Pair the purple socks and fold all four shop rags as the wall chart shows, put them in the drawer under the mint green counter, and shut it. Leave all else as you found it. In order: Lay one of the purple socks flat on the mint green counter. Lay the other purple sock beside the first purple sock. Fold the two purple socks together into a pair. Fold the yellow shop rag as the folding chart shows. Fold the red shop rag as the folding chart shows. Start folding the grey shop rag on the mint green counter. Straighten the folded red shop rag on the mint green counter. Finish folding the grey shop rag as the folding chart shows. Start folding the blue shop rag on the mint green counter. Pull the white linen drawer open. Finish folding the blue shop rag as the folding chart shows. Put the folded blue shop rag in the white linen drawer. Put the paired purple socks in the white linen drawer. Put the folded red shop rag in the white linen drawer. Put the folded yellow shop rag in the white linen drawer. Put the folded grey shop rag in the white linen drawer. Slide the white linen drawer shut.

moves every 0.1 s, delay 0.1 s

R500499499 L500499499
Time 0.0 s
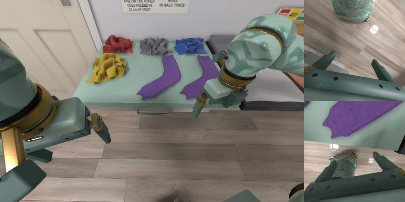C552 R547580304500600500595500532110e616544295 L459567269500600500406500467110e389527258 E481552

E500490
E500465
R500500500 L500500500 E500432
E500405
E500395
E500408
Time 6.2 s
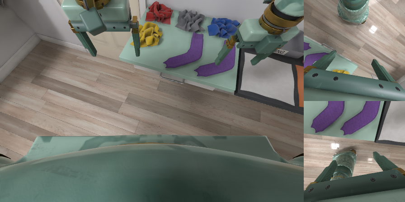C569 R567578315500600500600500501110e626534275 L472565311499600500400499498110e401509298 E500569

B512502490
B515502488
B517502486
B519503484
B521504483
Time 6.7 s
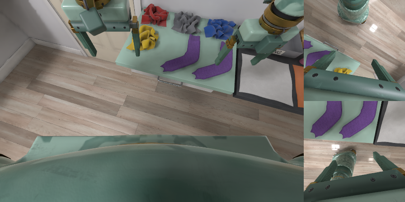C569 R567578315500600500600500501110e626534275 L472565311499600500400499498110e401509298 E500569

B522504482
B523503481
B525503479
B526504479
B527504478
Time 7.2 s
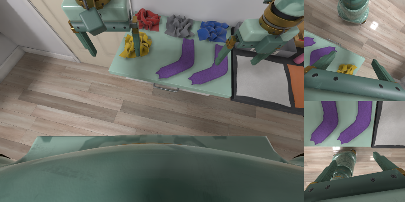C569 R567578315500600500600500501110e626534275 L472565311499600500400499498110e401509298 E500569

B527504478
B528504477
B528504477
B528504477
B527504478
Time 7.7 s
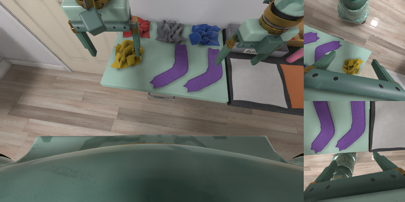C569 R567578315500600500600500501110e626534275 L472565311499600500400499498110e401509298 E500569

B526504479
B525504479
B524504480
B523503481
B522503483
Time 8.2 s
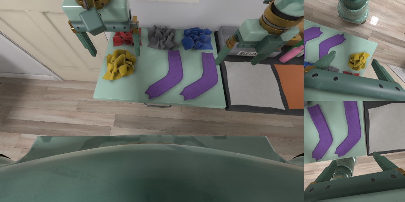C569 R567578315500600500600500501110e626534275 L472565311499600500400499498110e401509297 E500569

B520503484
B518503485
B516503487
B514502489
B511501491
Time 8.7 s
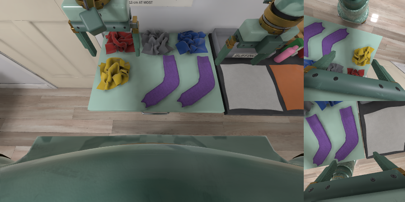C569 R567578315500600500600500501110e626534275 L472565311499600500400499498110e401509298 E500569

B509501493
B507501495
B504501497
hold
hold
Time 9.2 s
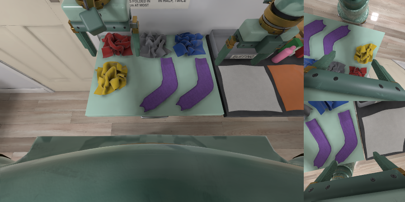C569 R567578315500600500600500501110e626534274 L472565311499600500400499498110e402509297 E500569

hold
hold
hold
E500492
E500476
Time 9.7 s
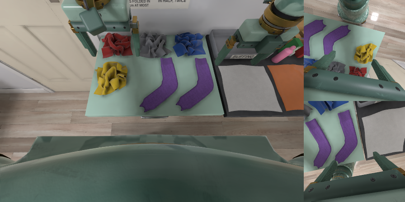C569 R567578315500600500600500501110e626534275 L472565311499600500400499498110e401509298 E500569

E500463
E500466
hold
hold
hold
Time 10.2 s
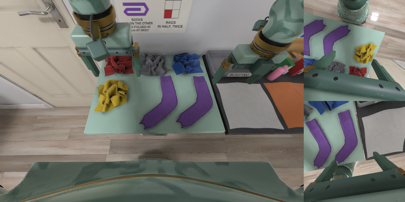C561 R567580313500600500600500501110e626536272 L473567308499600500400499499110e402511295 E500561

hold
hold
hold
R499500500500501500495 L501500499500499500495
R498501501500502500491 L501502499500499500490
R495502503500505500500 L503504498500498500500
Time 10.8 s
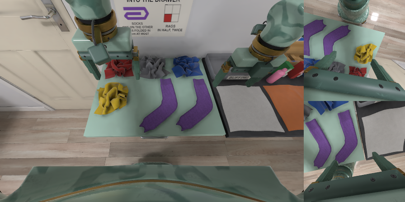C560 R567580313500600500600500500101e626536272 L473567308499600500400499498100e402511295 E500560

R493503505500507500495 L504506497500497500495
R491504506500509500500 L505508496500495500500
R489505507500510500496 L506510496500494500496
R488506509501512500500 L508511495500493500500
R486507510501514500495 L509513495500492500495
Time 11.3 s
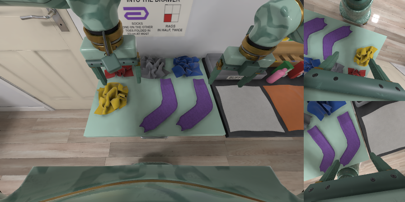C560 R563582316500600500599500485092e623538276 L475571307499600500400499490091e404514297 E500560

R484508511500516500500 L509514494500492500500
R483509511500517500496 L509515494500491499495
R482510513500518500500 L511517493500491499500
R481510513501518500495 L511518493500490500495
R480511514501519500500 L512519493500490500500
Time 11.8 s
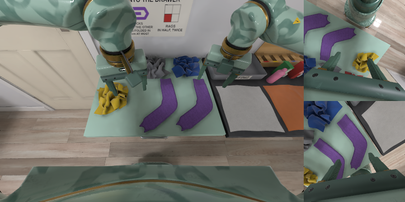C560 R554587322500600499590499456078e616541285 L481579304500600500403500475076e408519301 E500560

R480511514501520500496 L512520493500490500495
R480511515501520500500 L512520493500490500500
R479512514500520500495 L512520493500489500495
R479513515501520500500 L512520493500490499500
R479513515501519500496 L511520493500490499495
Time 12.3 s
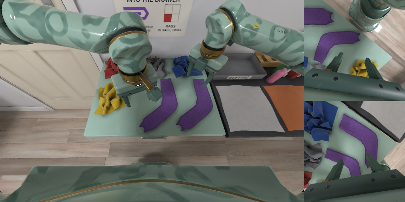C560 R543593330501600499568499427069e605547293 L487590300499600500410499457066e415526304 E500560

R479513514501519501500 L511520493500490500500
R480513514501519501495 L511520494500491500496
R481514513501518500500 L511520494501492500500
R481514513501517500496 L510520494501492500495
R482513512500516500500e481503508 L509518495500493499500
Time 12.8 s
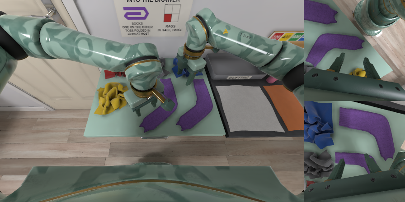C560 R533601338500600500540500408056e594553299 L493601297499600500418499442052e422534307 E500560

R484513512501515500495e482500508 L509517495500494499495e508519500
R485512511501513500500e484502506 L507517496500495500500
R486514509501512500496 L506516496500495500495
R488513508501510500500 L505515498
R489512507501507500495e488502504 L504513499500498500500
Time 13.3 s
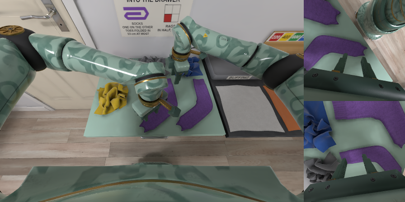C560 R525608343500600500516500401047e584555302 L497610295500600500425500434042e426543307 E500560

R491511505501505500500e491500503 L503512499
R494511504500503500500 L502512499
R495512503 L501512500
R496514502 L502513500
R497515501 L502512500
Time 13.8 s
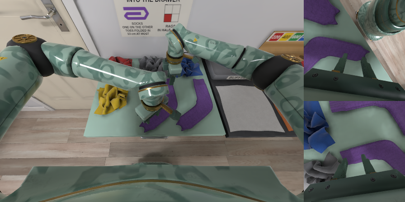C560 R521615346501600499509499400042e579557304 L498617295499600500425499434042e428547307 E500560

R497516501 L501512499
R497514501 L501510499
R498513501 L501508500
R499510500 L501506500
R499506500 L500504499
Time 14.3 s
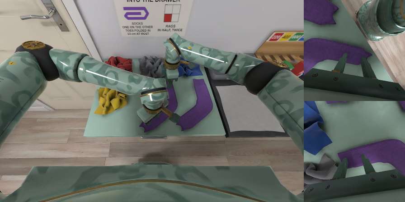C560 R520622347501600499509499400042e576561303 L499623295499600500425499434042e429551306 E500560

hold
hold
hold
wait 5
R500500499 L500503500
R500502499 L500507500
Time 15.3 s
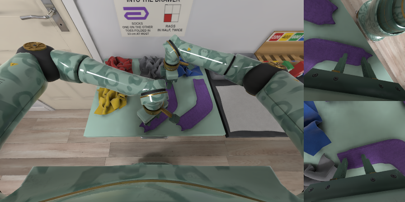C560 R519623347500600500509500400042e575562303 L499623295500600500425499434042e429552306 E500560

R500503499 L501509499
L501508500
R500501500 L500504500
hold
hold
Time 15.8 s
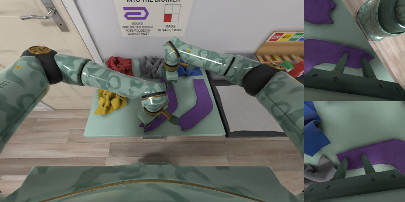C560 R519625347500600500509500400042e575563303 L499627295499600500425499434042e430554306 E500560

R500499499 L500500499
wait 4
L500499499
hold
hold
hold
R500502499 L500502500
R500503499 L500503500
L500503499
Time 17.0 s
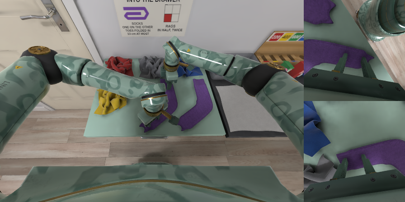C560 R519625347500600500509500400042e575563303 L499627295500600500425499434042e430554306 E500560

R500500500
hold
hold
R500501500 L500501500
R500502500 L500502500
hold
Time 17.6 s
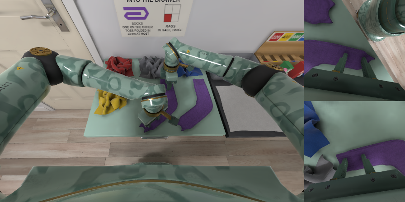C560 R519626347500600500509500400042e575563302 L499628295500600500425499434042e430555305 E500560

R500501499
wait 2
R500501500
R500502500500500500490 L500502499500500500490
R500502500500500500490 L500502500500500500490
L500502500500500500490
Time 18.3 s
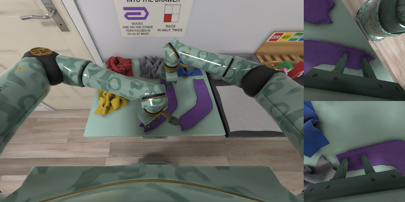C560 R519626347500600500509500400032e575564303 L499628295500600500425500434036e430555306 E500560

R500502499500500500504 L500502500500500500504
R500502499500500500497
L499502499
L499502499500500500490
L499502500500500500490
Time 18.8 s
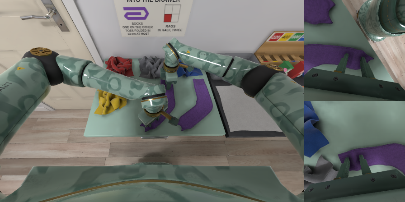C560 R519626347500600500509500400029e575564303 L499628295500600500425500434036e430555306 E500560

L500502500500500500504
hold
R500502500500500500491 L500502500500500500490
L499502500500500500490
hold
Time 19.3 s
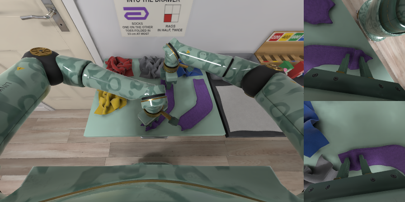C560 R519626347500600500509500400021e575564303 L499628295500600500425500434021e430555306 E500560

R501502500500500500503 L499502499499500500503
R501502500500500500496 L500502499499500500496
hold
hold
hold
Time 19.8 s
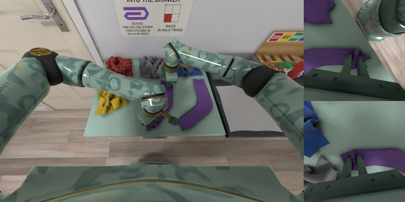C560 R519626347500600500509500400017e575564302 L499628295500600500425500434017e430555306 E500560

R500502500500500500493 L499502499500500500493
hold
hold
R500502500500500500496 L499502500500500501497
hold
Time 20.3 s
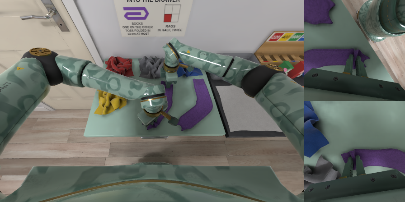C560 R519626347500600500509500400010e575564302 L499628295500600500425501434010e429555305 E500560

R501502500500500500504 L500502500500500500503
hold
R500502500500500500495 L499502499499500500495
hold
hold
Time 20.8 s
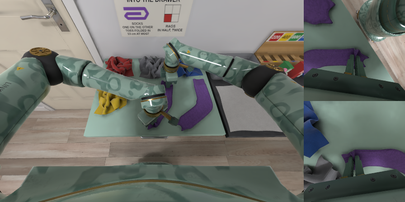C560 R519626347500600500509500400003e575564302 L499628295500600500425500434004e429555306 E500560

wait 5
R501499500 L500499500
R501495499 L501495501
R501489498 L502489502
R501482496 L503483502
R502478495 L505478503
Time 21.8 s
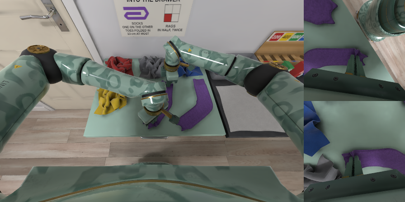C560 R519623346500600500509500400003e576563302 L499625295500600500425500434003e430553306 E500560

R503477495 L506476503
R503477494 L506476503
R503476494e507491501 L507477503
R503478494 L507479503
R504482494 L509482502
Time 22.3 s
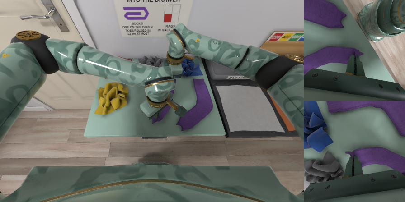C560 R521611343500600500509500400003e581557303 L503614297500600500425500434003e432546307 E500560

R508485495 L511484500
R512487495500501500500 L515486498
R519487495 L520488497e519497500
R525488495 L524488496501501500500e523498500
R530489495499501500500 L528489495
